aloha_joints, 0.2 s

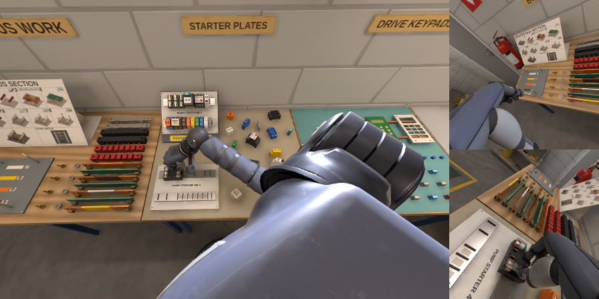R joints 3 13 -11 101 34 -70 -34, 470 -139 61, 0 0 -100, 69 72 0, 0, tips 15 43 124, 17 54 124, 6 44 72, -10 40 63, -21 39 57. L joints 43 60 -11 118 62 -101 30, 494 359 431, 0 0 -100, -100 0 0, 96, tips 15 12 123, 21 -106 124, 4 -106 125, -13 -107 122, -28 -104 102. Torso joints 911. Base. Head -44 57. Camera 99 -48 728, 39 -37 -84, -69 -72 0
[0.753, 1.048, -0.183, 2.055, 1.081, -1.758, 0.516, 1.00, 0.015, 0.012, 0.123, 0.021, -0.106, 0.124, 0.004, -0.106, 0.125, -0.013, -0.107, 0.122, -0.028, -0.104, 0.102, 0.058, 0.222, -0.197, 1.770, 0.586, -1.230, -0.592, 0.00, 0.015, 0.043, 0.124, 0.017, 0.054, 0.124, 0.006, 0.044, 0.072, -0.010, 0.040, 0.063, -0.021, 0.039, 0.057, 0.911, 0.000, 0.000, 0.000, -0.768, 1.003]

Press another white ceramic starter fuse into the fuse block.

[0.763, 1.042, -0.194, 2.047, 1.075, -1.759, 0.514, 1.00, 0.015, 0.012, 0.123, 0.021, -0.106, 0.124, 0.004, -0.106, 0.125, -0.013, -0.107, 0.122, -0.028, -0.104, 0.102, 0.052, 0.220, -0.202, 1.726, 0.590, -1.192, -0.615, 0.00, 0.016, 0.049, 0.122, 0.018, 0.048, 0.123, 0.006, 0.044, 0.069, -0.010, 0.041, 0.061, -0.021, 0.040, 0.055, 0.910, 0.000, 0.000, 0.000, -0.768, 1.003]
